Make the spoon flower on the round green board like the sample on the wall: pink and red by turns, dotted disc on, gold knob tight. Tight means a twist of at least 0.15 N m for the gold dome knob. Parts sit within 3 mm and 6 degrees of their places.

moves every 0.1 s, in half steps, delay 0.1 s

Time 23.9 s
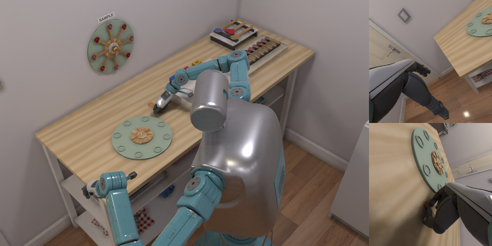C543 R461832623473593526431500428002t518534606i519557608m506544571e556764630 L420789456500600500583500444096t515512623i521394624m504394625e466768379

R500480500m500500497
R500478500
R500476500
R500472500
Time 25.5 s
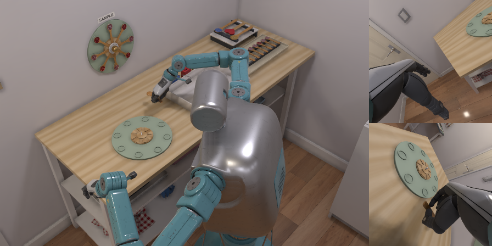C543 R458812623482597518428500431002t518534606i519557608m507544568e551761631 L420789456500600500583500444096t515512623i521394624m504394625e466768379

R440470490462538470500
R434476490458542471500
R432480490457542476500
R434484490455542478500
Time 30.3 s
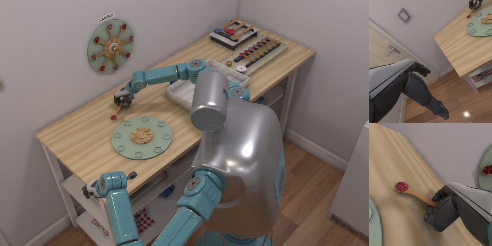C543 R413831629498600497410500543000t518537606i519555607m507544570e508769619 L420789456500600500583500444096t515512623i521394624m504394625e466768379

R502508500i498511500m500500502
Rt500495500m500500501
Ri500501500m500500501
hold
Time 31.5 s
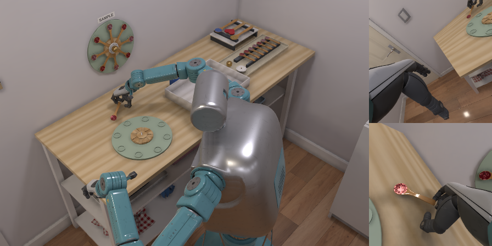C543 R413825628499600500409500543016t517525606i517569608m506544574e507766619 L420789456500600500583500444096t515512623i521394624m504394625e466768379

R477486458502492500500
R478496462
R488500476
R496500491
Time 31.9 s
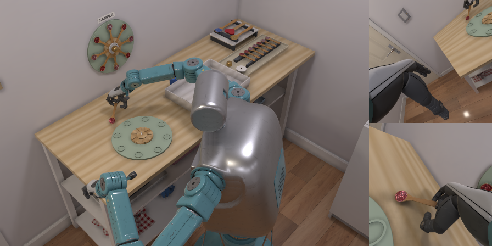C543 R408823620500600501408500538016t517525606i517569608m506544574e503765616 L420789455500600500583500444096t515512623i521394624m504394625e466768379

hold
hold
hold
R501512504
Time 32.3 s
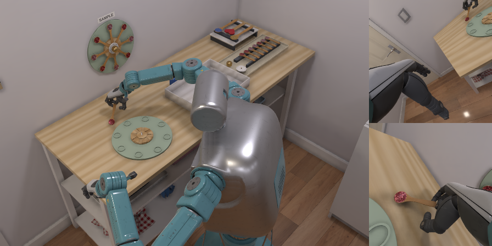C543 R408823619500600501408500539016t517525606i517569608m506544574e503765616 L420789456500600500583500444096t515512623i521394624m504394625e466768379

R502522508
R500532510e495508497
R500534510
R501530512
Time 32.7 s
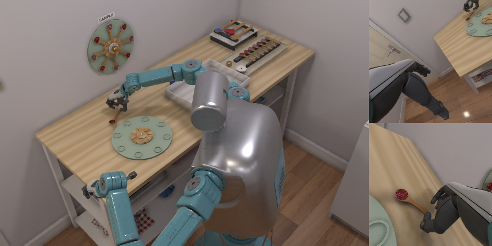C543 R408828621500600501408500539016t517525606i517569608m506544574e503767616 L420789455500600500583500444096t515512623i521394624m504394625e466768379

R501524512
R498514517
R497508521
R498502525
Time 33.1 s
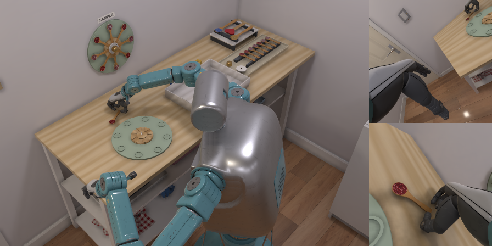C543 R408832625500600500408500539016t517525606i517569608m506544574e502769615 L420789455500600500583500444096t515512623i521394624m504394625e466768379

R498500525
R498500515
hold
R500500500
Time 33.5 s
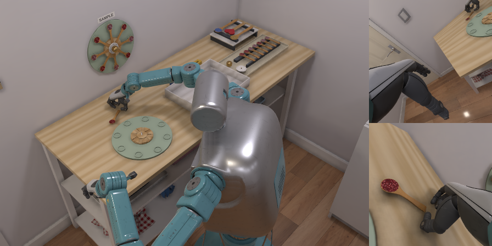C543 R408832628500600500408500539016t517525606i517569608m506544574e502770614 L420789456500600500583500444096t515512623i521394624m504394625e466768379

hold
R500498500t500502500i500497500
R500492498t500501500i500498500m500500499
R499484494t500503499i500497499m500500497
R497478480498496500500t500499500i500499500m501500500
R495476464498492500500t500502500i500498499m501500500
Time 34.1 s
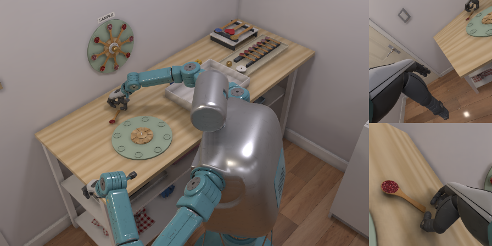C543 R408830627500600500408500538013t517527606i517566607m506544573e502769615 L420789456500600500583500444096t515512623i521394624m504394625e466768379

R493484448500486500500t500501501i500500501m500500502
R493494440500482500500t500501500i500499500m499500501
R493508446500484500500t500503499i500497499m499500498e492498494
R494518460500488498500t500501500i500500501m500500501
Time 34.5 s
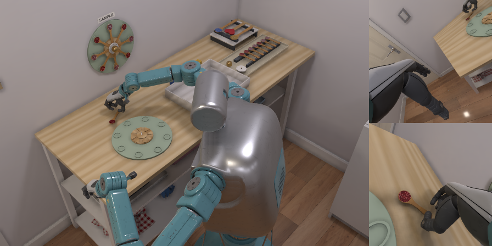C543 R406827617499600500405500530011t517528606i517566608m506543574e502768615 L420789455500600500583500444096t515512623i521394624m504394625e466768379

R496518476t500500501i500501500m500500501
R500516490t500499501
R500514498
R500514500
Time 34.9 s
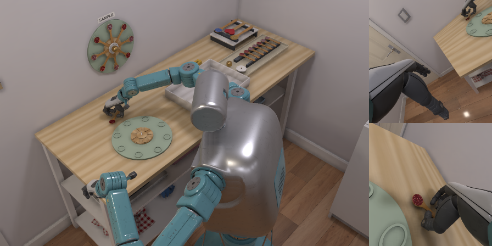C543 R405831612500600500403500525011t517529607i518566607m506543574e500769613 L420789456500600500583500444096t515512623i521394624m504394625e466768379

R500510500
hold
R500502500
hold
Ri500500501
hold
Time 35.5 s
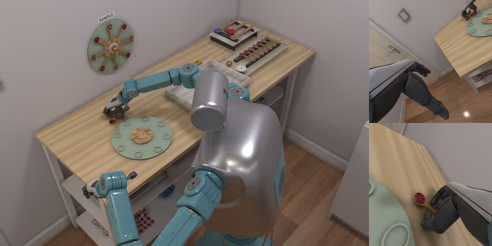C543 R405832612500600500403500525011t517528607i518566607m506543574e500770613 L420789455500600500583500444096t515512623i521394624m504394625e466768379

Rt500503500i500498501
Rt500505500i500495501
Ri500495500
Ri500495500
Ri500495500
Rt500501500i500495500
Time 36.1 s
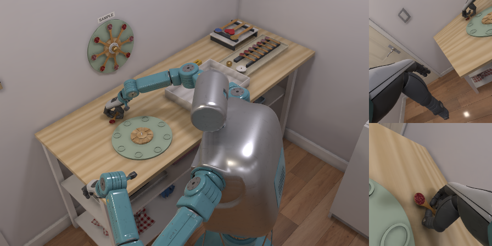C543 R405832612500600500403500525004t517533607i518561608m506543574e500770613 L420789455500600500583500444096t515512623i521394624m504394625e466768379

Rt500502500i500495500
Rt500503500i500495500
Rt501500500i500499500
Rt501501499i501499499m500500499
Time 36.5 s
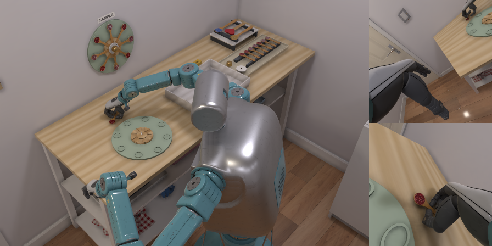C543 R405832612500600500403500525000t517535607i518557608m506543574e500770613 L420789455500600500583500444096t515512623i521394624m504394625e466768379

Rt501502498i501497498m500500497
R500500500
R500496500t500503498m500500497
R500488500i500497499m500500497
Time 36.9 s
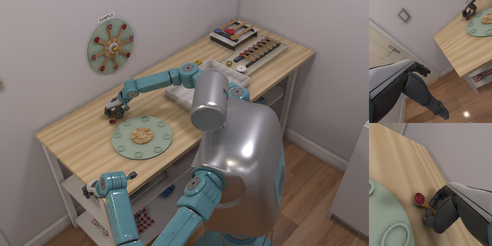C543 R405832612500600500403500525000t518535606i519556607m506543572e500770613 L420789455500600500583500444096t515512623i521394624m504394625e466768379

R500482500m500500497
R500482500t500503499m500500497
R500480500m500500497
R500476500
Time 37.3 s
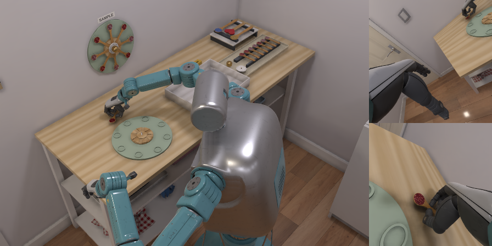C543 R406829612500600500403500525000t518535606i519556607m506544568e500768614 L420789456500600500583500444096t515512623i521394624m504394625e466768379

R500472500m500500497
R500468500
R500462500
R500464500
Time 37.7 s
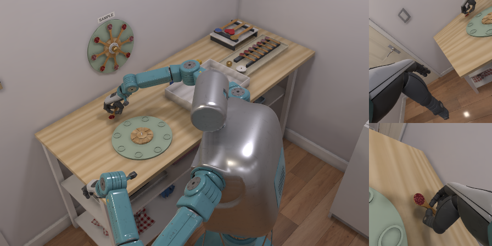C543 R405823612500600500403500525000t518535606i519556607m506544565e501765614 L420789456500600500583500444096t515512623i521394624m504394625e466768379

R500470500
R500484500
hold
hold
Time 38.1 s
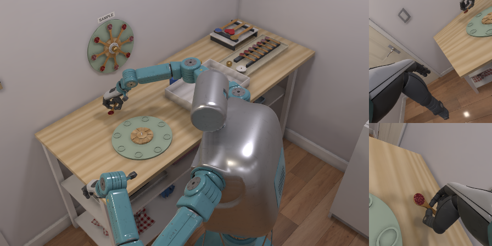C543 R406818612500600500403500525000t517535606i519556607m506544565e501763615 L420789456500600500583500444096t515512623i521394624m504394625e466768379

R502490493
R508478484e508482506
R524472463500498502500e518476516
R539474443500496500500
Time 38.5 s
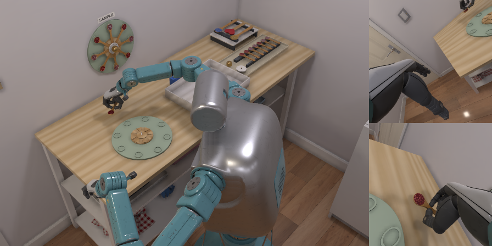C543 R408814608500600500403500524000t517535606i519556607m506544565e503760616 L420789455500600500583500444096t515512623i521394624m504394625e465768379

R552482421500494500500
R559488407502492500500
R562496402502492500500
R562504400500492498500
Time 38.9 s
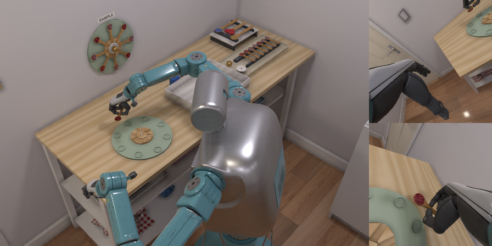C543 R418811592499600501402499520000t517535606i519556607m506544565e507759619 L420789455500600500583500444096t515512623i521394624m504394625e465768379

R563512400500492498500e500498500
R563520400500490498500e493500496
R561530404500490500500e483510488
R556540410500492500500e475520484
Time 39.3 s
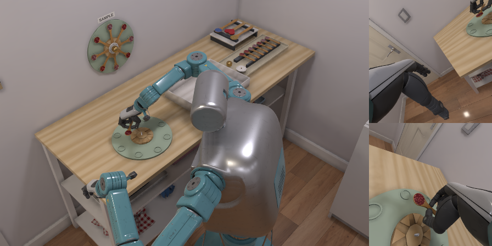C543 R433815568499600502401499513000t517535606i519556607m506544565e507759619 L420789455500600500583500444096t515512623i521394624m504394625e465768379

R545548431500494498500
R530550453500494498500
R515540476
R506528490
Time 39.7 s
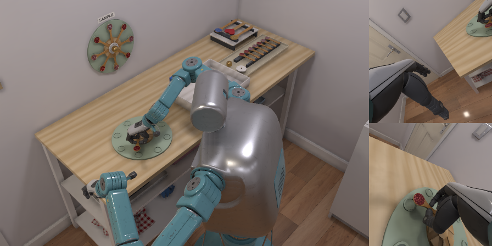C543 R440825557500600502400499509000t517535606i519556607m506544565e503765616 L420789456500600500583500444096t515512623i521394624m504394625e465768379

R501514498
R500504500
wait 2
R500508500
R500514500502502500500
